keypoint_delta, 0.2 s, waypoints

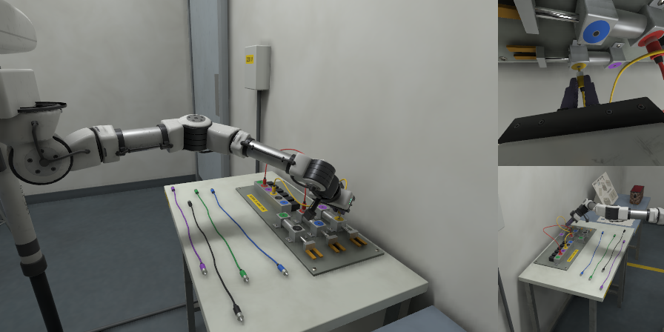R 283 404 767, 48 70 53, -74 -1 67, 12. Base. Camera 1335, 0 33 94, 100 -1 0

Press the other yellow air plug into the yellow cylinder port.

R498510500492500508510500491 B500500500
